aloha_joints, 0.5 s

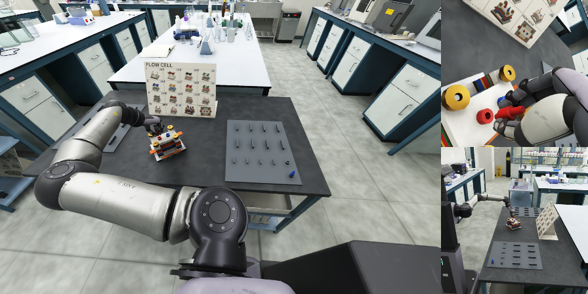R joints 98 1 -80 79 48 -60 56, 376 -557 124, -5 3 -100, -57 -82 1, 7, tips 13 27 104, 20 48 105, 5 45 105, -8 36 47. Torso joints 709. Base. Head -86 49. Camera 57 -80 599, 5 -66 -75, -100 -7 0
[1.709, 0.023, -1.404, 1.381, 0.831, -1.046, 0.969, 0.08, 0.013, 0.027, 0.104, 0.020, 0.048, 0.105, 0.005, 0.045, 0.105, -0.008, 0.036, 0.047, 0.709, 0.000, 0.000, 0.000, -1.499, 0.852]

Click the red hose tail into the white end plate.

[1.698, 0.024, -1.392, 1.384, 0.836, -1.033, 0.976, 0.00, 0.013, 0.035, 0.102, 0.019, 0.043, 0.103, 0.005, 0.042, 0.103, -0.008, 0.035, 0.048, 0.709, 0.000, 0.000, 0.000, -1.498, 0.851]
